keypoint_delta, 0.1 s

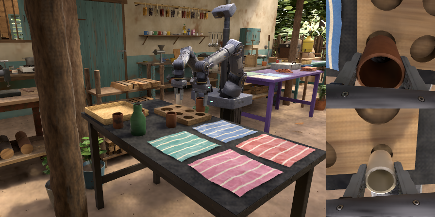R 106 377 1609, 0 100 0, -62 0 79, 41. L 231 373 1429, 0 100 0, -62 0 79, 59. Base. Camera 480, 0 27 96, 100 1 0

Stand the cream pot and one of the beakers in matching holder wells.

R499502501497500504504500495 L500502501504501494497500503 B500500500
